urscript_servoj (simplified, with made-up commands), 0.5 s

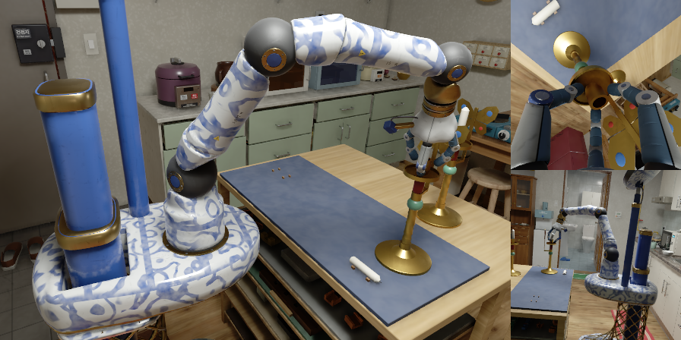R joints 55 28 41 79 1 69 -57, 565 -156 1067, 26 26 -93, 74 57 37, 41, tips 0 -29 146, 24 14 146, -25 14 146. Torso joints 482. Base. Camera -70 -757 1410, 31 85 -43, 94 -34 2
servoj([0.9522, 0.4948, 0.7227, 1.3801, 0.0181, 1.1998, -0.9885])
rq_move(181)
set_thumb([0.000, -0.029, 0.146])
set_index([0.024, 0.014, 0.146])
set_middle([-0.025, 0.014, 0.146])
set_torso([0.482])
set_base([0.000, 0.000, 0.0000])

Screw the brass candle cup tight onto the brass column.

servoj([0.8351, 0.5133, 0.6716, 1.3045, -0.1105, 1.2892, -0.9194])
rq_move(201)
set_thumb([0.000, -0.024, 0.145])
set_index([0.017, 0.009, 0.144])
set_middle([-0.017, 0.010, 0.144])
set_base([0.000, 0.000, -0.0002])
